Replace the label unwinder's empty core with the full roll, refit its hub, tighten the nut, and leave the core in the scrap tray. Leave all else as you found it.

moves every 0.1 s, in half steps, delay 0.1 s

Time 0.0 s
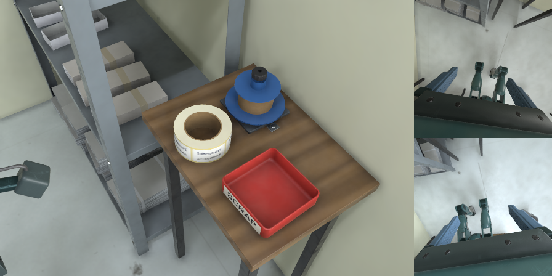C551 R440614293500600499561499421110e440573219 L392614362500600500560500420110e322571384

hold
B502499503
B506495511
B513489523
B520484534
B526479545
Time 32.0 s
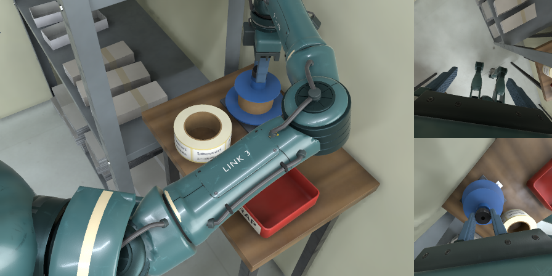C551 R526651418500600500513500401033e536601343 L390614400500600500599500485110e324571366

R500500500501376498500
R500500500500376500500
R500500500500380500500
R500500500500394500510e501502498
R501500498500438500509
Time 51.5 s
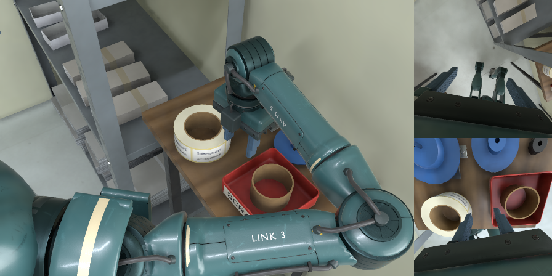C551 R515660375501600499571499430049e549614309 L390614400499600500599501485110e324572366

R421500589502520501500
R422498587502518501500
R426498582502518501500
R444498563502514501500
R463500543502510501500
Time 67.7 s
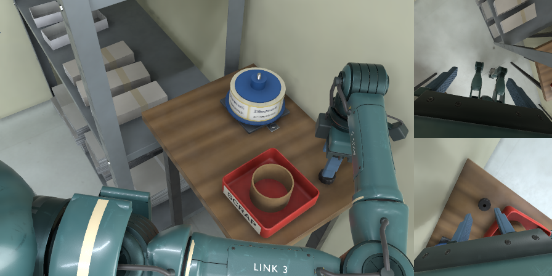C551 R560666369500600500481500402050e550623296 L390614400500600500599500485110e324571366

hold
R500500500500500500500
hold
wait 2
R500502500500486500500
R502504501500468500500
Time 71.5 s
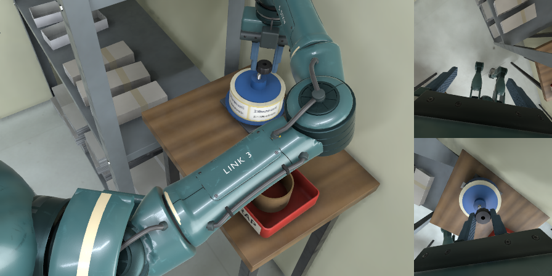C551 R527645416500600500599500485033e536599341 L390614400500600500599501485110e324571366

hold
hold
hold
hold
R502508501
R501516503
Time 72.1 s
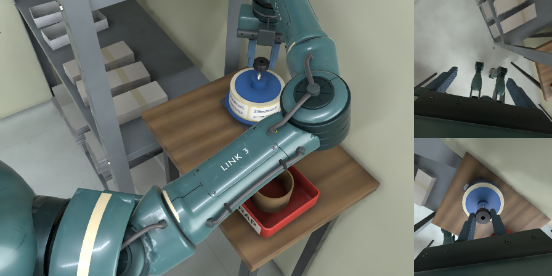C551 R526645417500600500599500486033e535598343 L390614400500600500599500485110e324571366

R501520503
R501518503
R500516500
R500514500
R500512500
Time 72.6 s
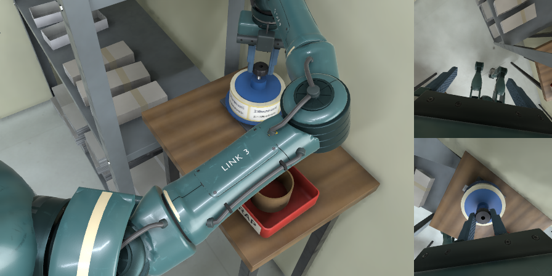C551 R527649418500600500599500486033e535600343 L390614400500600500599500485110e324571366

hold
hold
R500502500
R500490500
R500474500
R500470500
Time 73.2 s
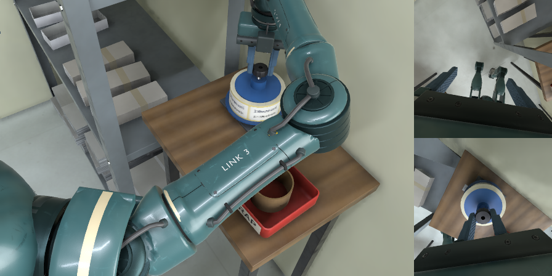C551 R527649418500600500599500486033e535600343 L390614400500600500599500485110e324572367

R500482500
hold
hold
R500508500
R500516500
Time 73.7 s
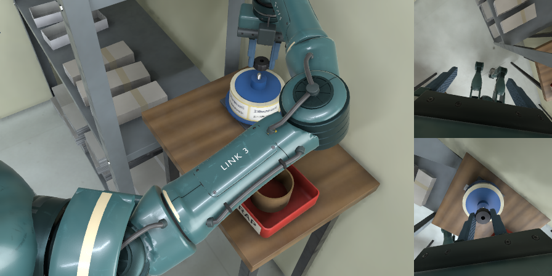C551 R527645418500600500599500486033e534598343 L390614400500600500599500485110e324571366

R500522500
R500520500
R498516499
R500514500
hold
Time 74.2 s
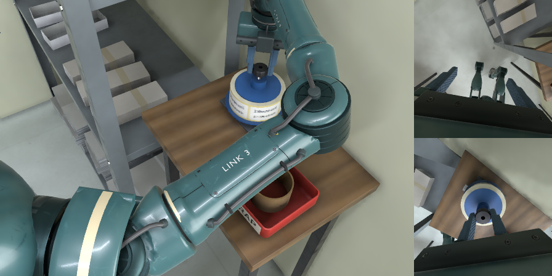C551 R526650418500600500599500486033e535600343 L390614400500600500599500485110e324571366

hold
hold
R502498501500550500500
R502498501500600500500e497488498
R500500500500624500500
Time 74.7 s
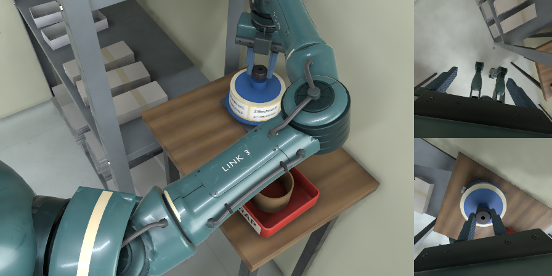C551 R526651418500600500593500464033e535601343 L390614400500600500599500485110e324571366

R501500498500626500500
R501500498500626500500
R501500498500626500500e496488499
R501500498500624500500
R501500498500624500500
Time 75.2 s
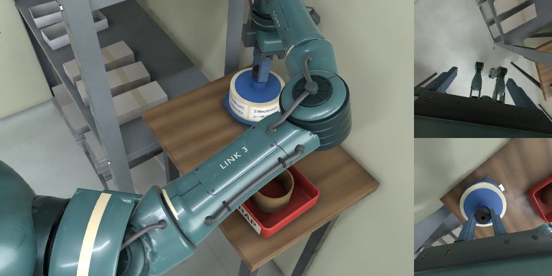C551 R527651417500600500509500400033e535598343 L390614400500600500599500485110e324571367

R501500498500626500500
R498500499500626500500
R498500499502624501500
R498500499502622501500
R498500499500614500500
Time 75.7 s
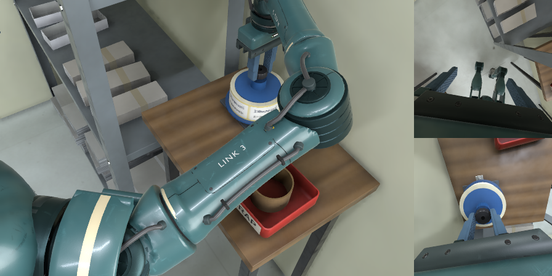C551 R526651417500600500415500448033e534596342 L390614400500600500599500485110e324571366

R498502499500596500510e503506499
R498502499500552500509
R501500498500504500500
R500500500500446500500
R500500500500402500500
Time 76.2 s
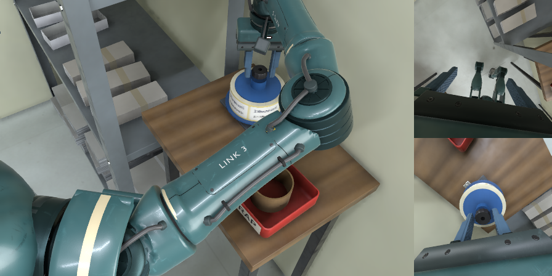C551 R526651417501600500400501496042e534597342 L390614400500600500599500485110e324571366

R502500501500380500500
R502500501500376500500
R499500502500376500500
R499500502500374500500e501506503
R500500500500374500500
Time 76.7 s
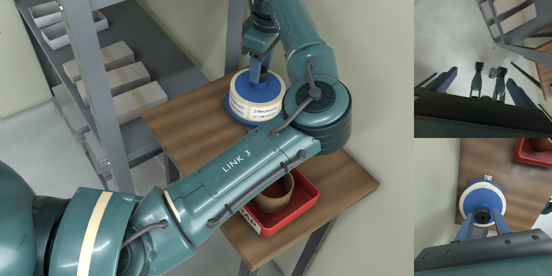C551 R526651417500600500459500409042e535600342 L390614400500600500599500485110e324571366

R500500500501374498500
R500502500501376498500
R500500500498376499500e499502502
R500500500498376499500
R500500500500376500500
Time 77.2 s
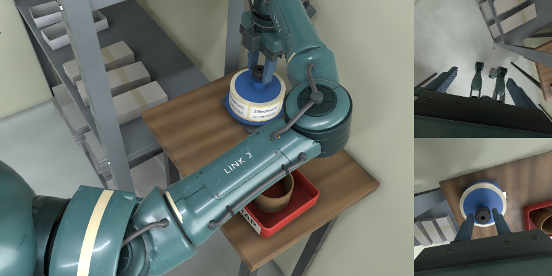C551 R526651417500600500564500423042e536602343 L390614400500600500599500485110e324571366

R501500498500382500500
R500500500500398500460
R500500500500442500500
R500500500500494500500
R500500500500554500500e497490501
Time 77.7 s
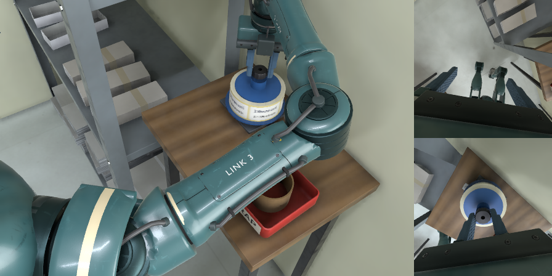C551 R526651417500600500600500491033e536604343 L390614400500600500599500485110e324571366

R500500500500598500500
R500500500500620500500
R500500500500626500500
R500500500500626500500e497490501
R500500500500624500500
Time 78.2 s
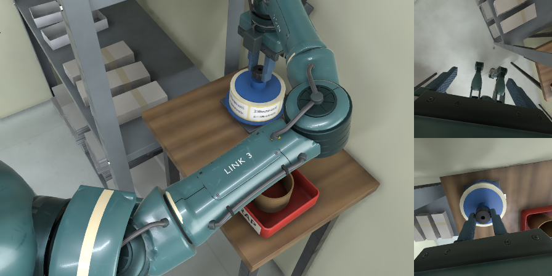C551 R526651417500600500563500422033e536602343 L390614400500600500599500485110e324571366

R500500500500624500500
R500500500500626500500
R500500500500626500500e496488499
R500500500502626501500
R500500500502624501500
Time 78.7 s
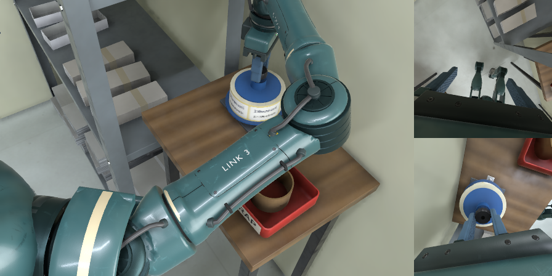C551 R526651418501600500448500415033e535600343 L390614400500600500599500485110e324571367

R501500498502624501500
R501500498502616501500e498490499
R500500500500602500510
R500500500500558500508
R500500500500508500500
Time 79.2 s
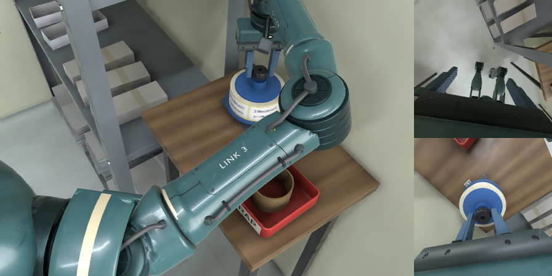C551 R526651418501600500400501497042e534598343 L390614400500600500599500485110e324571366

R501500498500446500500
R501500498500402500500
R500502500500378500500e503506499
R500500500500376500500
R497500501500374500500
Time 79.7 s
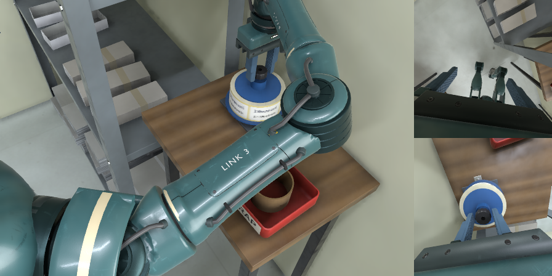C551 R527651417500600500417500445041e535599343 L390614400500600500599500485110e324571366

R500500500500374500500
R500500500500374500500
R500500500500376500500e500502500
R500500500500376500500
R500500500500376500500
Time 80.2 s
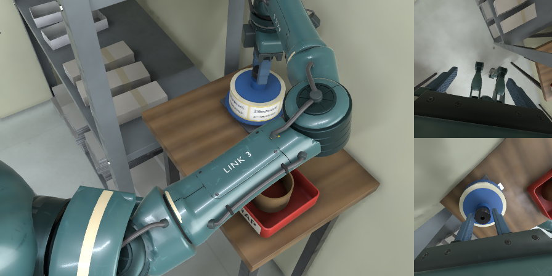C551 R526651417500600500513500401041e536601343 L390614400500600500599500485110e324571367

R500502500500376500500
R500500500500376500500
R500500500501382498500e502504501
R500500500501398498460
R500500500500442500500
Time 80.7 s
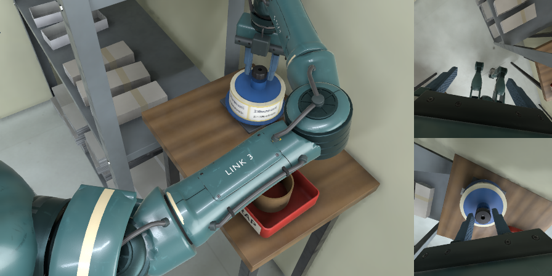C551 R526651417500600500597500475041e536603343 L390614400500600500599500485110e324571366

R500500500500494500500
R500500500500554500500
R500500500500598500500e497490501
R500500500500620500500
R500500500500626500500
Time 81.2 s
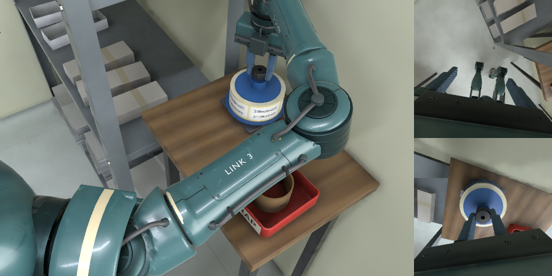C551 R526651417500600500585500448032e536603343 L390614400500600500599500485110e324571366

R500500500499626502500
R500500500500626500500e497492501
R500500500500624500500
R500500500502624501500
R501500498502626501500e498486496
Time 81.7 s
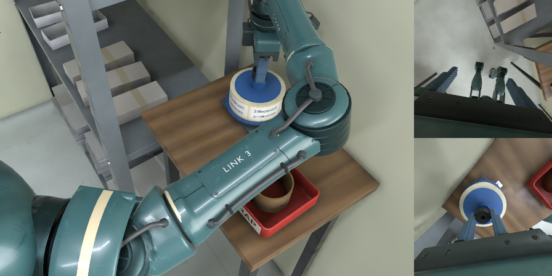C551 R526651418500600500491500400032e536601343 L390614400500600500599500485110e324571366

R501500498502626501500
R501500498500626500500
R501500498500624500500
R501500498500616500500
R501500498500602500500
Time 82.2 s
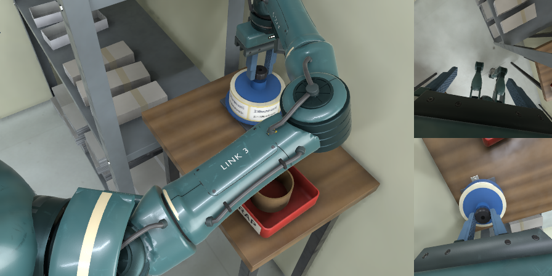C551 R526651418500600500407500464032e535599343 L390614400500600500599500485110e324571366

R499500497500564500500e497490498
R499500497500526500500
hold
hold
R499500497500494500510
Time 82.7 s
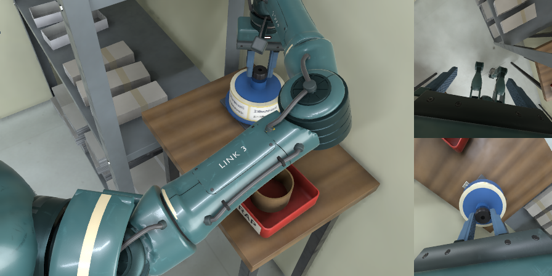C551 R526651418501600500400501503032e534597343 L390614400500600500599500485110e324572366

R499500497500480500509
R500500500500440500500
R500500500500400500500
R500500500500380500500
R500500500500376500500e503506499
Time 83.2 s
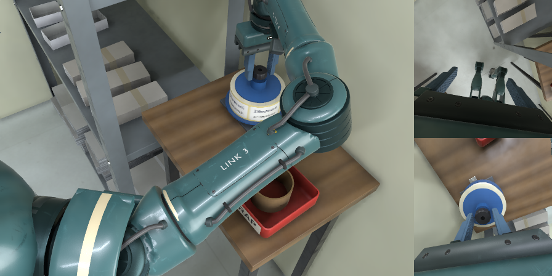C551 R526651417500600500411500454041e535599342 L390614400500600500599500485110e324572366

R499500502500374500500
R499500502500374500500
R500502500500376500500
R503500499500376500500e502504501
R500500500500376500500
